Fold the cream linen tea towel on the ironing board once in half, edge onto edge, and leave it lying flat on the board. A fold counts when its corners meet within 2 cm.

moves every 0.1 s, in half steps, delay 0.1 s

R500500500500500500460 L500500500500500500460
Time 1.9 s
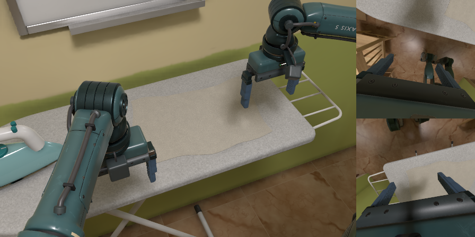C546 R552652405501600500407501463110e626607397 L473649344499600499593501537110e469602270

R503508507500506500460 L504510525500494500460
R508522515500516500460 L509524562500486500460
R513534522500524500463 L513536587500480500462
R513536524500528502500 L514540593500476498500
R513536522500530502500 L514542591502474498500
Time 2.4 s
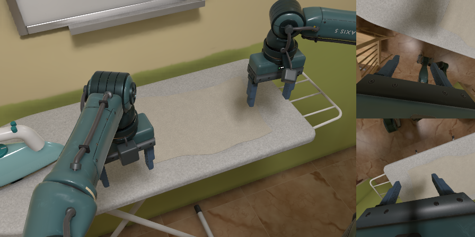C546 R553657409501600500403501475076e627609398 L475654357499600499588501547077e471595280

R513538522500532500500 L514544591502472498500
R511540522500534500500 L513546585502470498500e511508589
R509540520500534502500 L512546579502470500500e504522580
R510540516500534502500 L508546568502470500500e506524570
R508540515500536500500 L507544560502470498500e503528559
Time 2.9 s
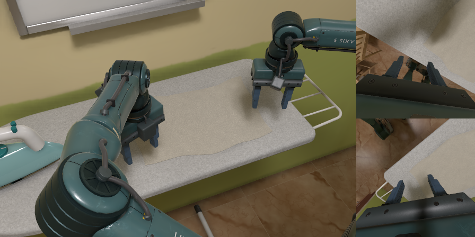C546 R556667414499600500400499505062e631613400 L479666380500600500573500568062e475594305

R506540513500536500500 L507544548502470498500e501532549
R505538509500534500500 L504544537502470500500
R503538507500534502500 L504542527502470500500
R501538504502534502500 L504540517500470500500
R502528502502526500500 L501532508500476498500
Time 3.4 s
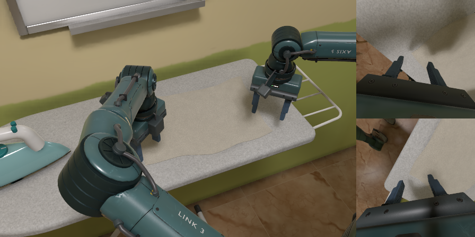C546 R558678417499600500407499538062e632617401 L480677390500600501552499586062e476600318

R500512500
hold
hold
R500504500 L500504500
R500530498 L500526502
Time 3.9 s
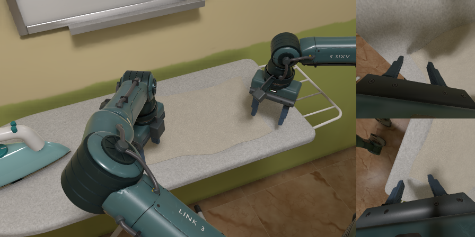C546 R558681417499600501411498545062e632619402 L480680391501600501545498589062e477602319

R502556498 L497548504
R502556498 L497548506
R500538500 L500534502
R500518500 L500516500
L500512498
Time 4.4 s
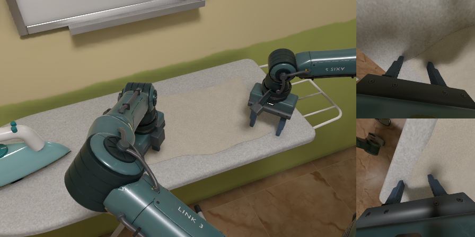C546 R558691416499600501411498545062e632624403 L480689392501600502545498589062e476605322

R500506500
hold
R500506500498500500490 L500510498500500500490
R496506501 L502510502
R491508505500500500484 L505508507498500498480
R491508505 L505508509
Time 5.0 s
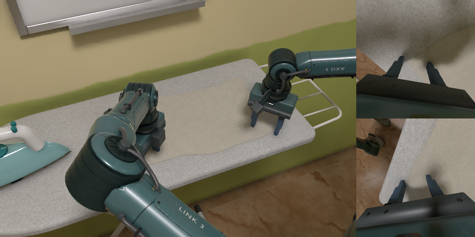C546 R558691417498600501411498545052e632624403 L480689392500600502545498589055e476605322

R491508505498500498490 L503508509498500500490
R491508505498500498490 L503508509500500500490
R491508505498500498490 L503508507498500500490
R491508505500500498490 L503508509498500500490e500512510
R491508505500500498490 L503508509498500502490e499514508
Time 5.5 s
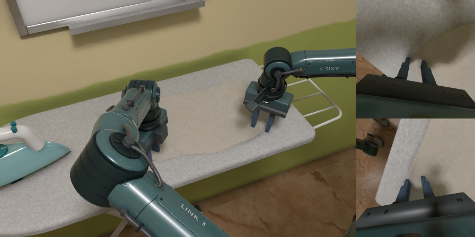C546 R555691418498600501411498545025e629625402 L482689395501600502545497589026e478606325

R491508505498500500490 L503508509498498502490e499514508
R491508505498500498492 L503508509498498500491e499514508
R489508506500500498494 L503508509498500500493e499516508
R489508504 L501508506e499514506
R493506503 L501508506e499510504
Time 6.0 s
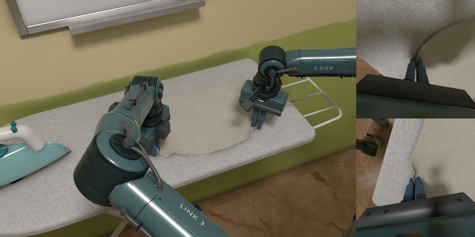C546 R553691419499600501411498545004e626625402 L483689398501600502545498589006e477609326

R495502503498502502500 L501502504498498498500
R495480503491510509500 L501480504500488490500
R495458503484518514500 L501460506500478484500
R497462504488514510495 L499464504500484488495
L500484500
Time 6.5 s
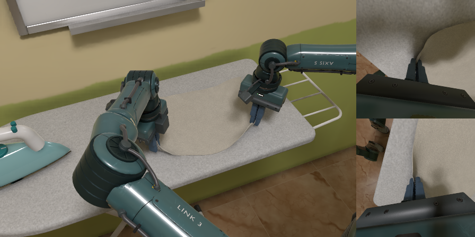C546 R551687420493600495414497551003e627625402 L484685399507600502537496593004e477610326

hold
L500500500500500500500
hold
hold
hold
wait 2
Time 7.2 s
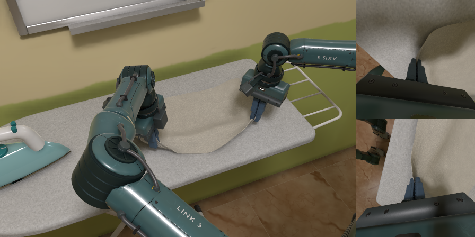C546 R551685420492599494415496553002e628625402 L484683399509600502535495594002e477609326

R517500478493508507500e538494506 L516500472500488490500
R537498459486516514500 L533498444499476480500
R546494448483520516500 L541492433500470476500
R545494446483520516500 L541490433500470476500
R541492446481518515500 L536490435499472478500
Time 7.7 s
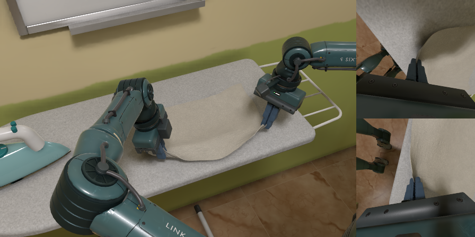C546 R558684412481597487422493563002e640624403 L490682388522597504518492598002e472609316

R540488447481518515500 L536486437500472476500
R535484457483520516500 L530482446500472476500
R527480470484520514500 L522480459498472475500
R514474498484518514500 L513474484497472477500
R500472526483518516500 L503472507497470477500
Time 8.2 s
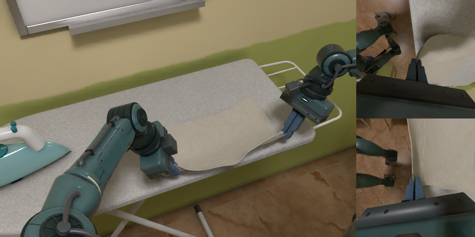C546 R567680401464591477436494577002e660627402 L498678374541590512490492599002e465610296

R487474559483520516500 L493474531499470478500
R476478577483520516500 L487478547500472476500
R470490591483518516500e472520508 L483492556500472476500
R469506594485518516500e464520509 L483508558499472478500
R472522591490514511500 L486524554500480484500
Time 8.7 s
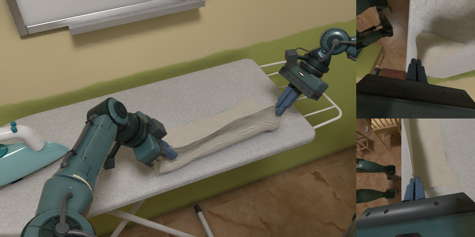C546 R562675419447580471451499587002e661631402 L496673384555580524463498593002e464613297

R477534582495508505500 L489534549501488492500
R481536572 L490536541500494498500
R485534558 L491534533
R491522535502502500500 L493522517
hold
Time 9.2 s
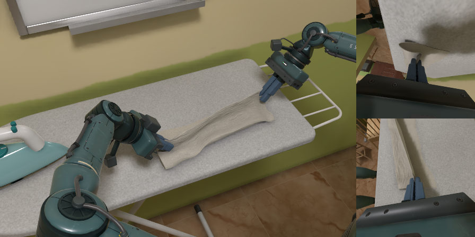C546 R556683437443576471455500589002e646638404 L494681396558577528456500590002e465617308

L498500498
hold
hold
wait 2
R504502511500498498500 L498502502500498500500
R503504521500496498500 L497506504500496500500
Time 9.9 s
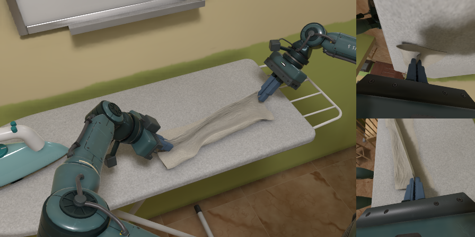C546 R556683438442576472456500590002e645638404 L494681396558577529455500590002e465618309

R502506527500494500500 L497508506500496502500
R504506525 L497508506500496502500
R505504517
R505502509 L494502497
R505500505500500498500
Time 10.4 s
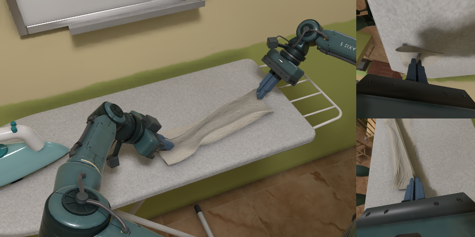C546 R556685443443576469452500588002e638639404 L494683398557576531452500588002e466618310

hold
hold
R507498505502500500515 L494500497498500502515
R507498507502500500532 L492500497498500502532
R501496508 L493498503
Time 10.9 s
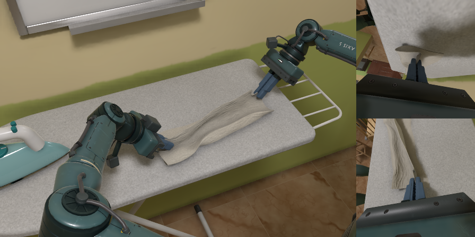C546 R556685443443576469452500588008e637639404 L493683398557576531452500588005e466618310

R497494510 L491494507
R506484515 L483484504
R516468517 L477468494
R526442512 L476444484
R530426501 L479426477
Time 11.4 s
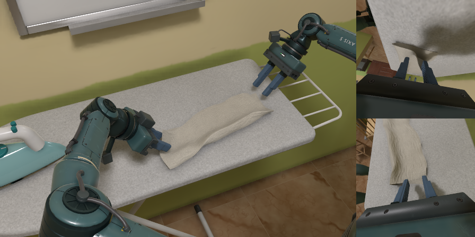C546 R558681447443576469452500588034e635638404 L490679399557577530452501588034e466617310

R534428477 L488428472
R537440453 L497440469
R539458441 L501458470500500500500
R535470443 L500472472
R522486463 L501486482
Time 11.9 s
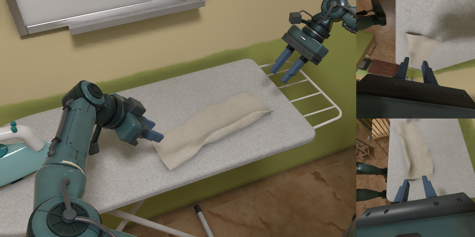C546 R567665439443577470452499588034e652630404 L487663391556577531452500588034e465612300

hold
hold
hold
hold
hold
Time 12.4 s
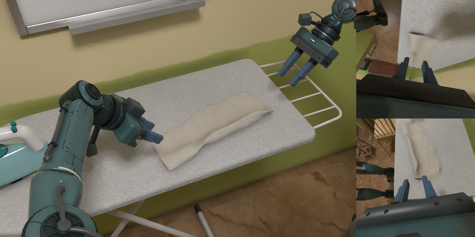C546 R570663434443577470452500588034e658630403 L487661389556577531452500588034e465611298

R474518510500500500480 L501518522501500504480
R448536522 L502536543503500507500
R437548529 L502548553505500509500
R441550525 L502548551504498511500
R446550522 L503548549506498513500
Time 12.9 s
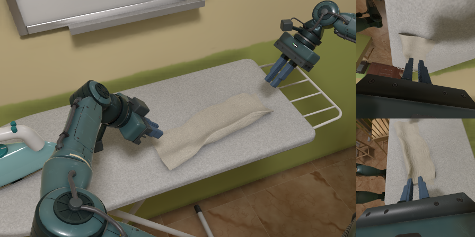C546 R560670439443576469452500588014e648632404 L487668398552579532452496588014e466612305

R448556522 L503554545506498515500
R454562521 L502562537507498517500
R467562515 L502562527507500517500
R483550507 L502550514506500513500
R493534503 L501534506
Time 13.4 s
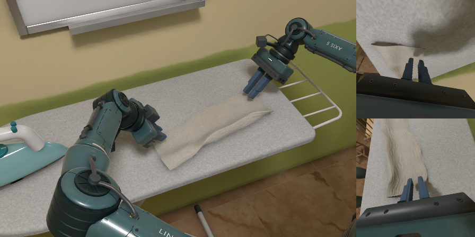C546 R548686444443576469452500588014e628640403 L488684408541583537453484587014e469615315

R500518502 L500516500
hold
R502502500500500498497
R500502500500500498496 L498502500
R500500500500500500510
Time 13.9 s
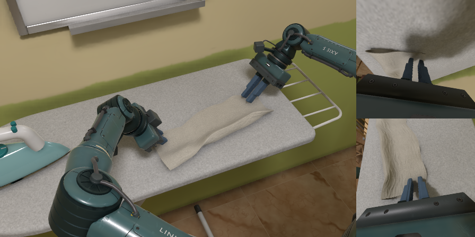C546 R548689444444577469452500588011e626642402 L488687408539584538453482586014e469616316

R500500502500500500503
L500500500
hold
R500502500
hold
L500502500
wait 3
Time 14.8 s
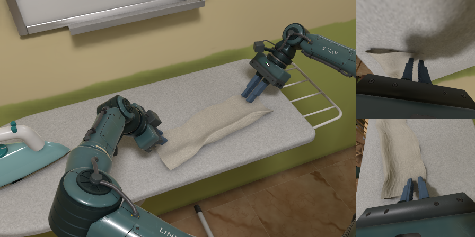C546 R548689444444577469452500588014e625642402 L488687408539584538453482586014e469616316

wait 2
R508500501 L500502502
R517500505 L501502506
R523502508
R519502505 L501502506
R514498504 L501498504
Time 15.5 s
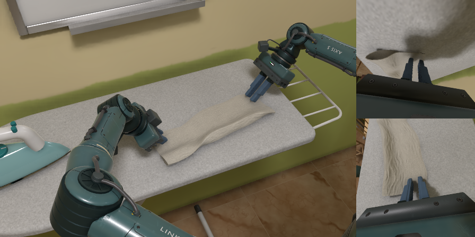C546 R551689445444577469452500588014e628642403 L488687408539584538453483586014e469616316

R506492501 L501492504
R500474500 L502476502
R500456498500500500520 L500456500500500500520
R509438495e521464505 L502440490
R520432489e542460504 L501432480
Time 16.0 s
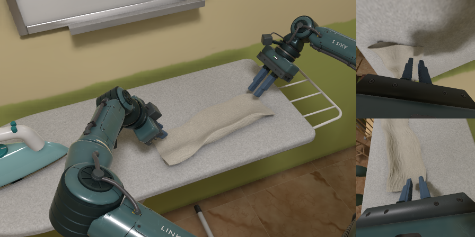C546 R553682445444577469452500588022e631640403 L488680409539584538453483586020e470614316

R534432477e566462506 L502432462
R550438467 L504436446
R567442460 L507442428
R571446456 L506448422
R549468469 L504470448
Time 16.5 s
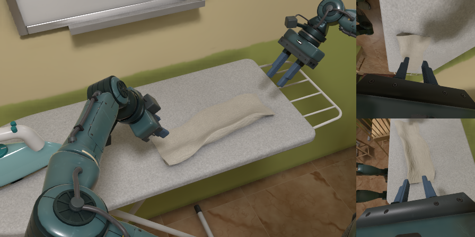C546 R566665437444577470452500588034e650630404 L489663395539584539452482586034e468606302

hold
hold
hold
L500498498
hold
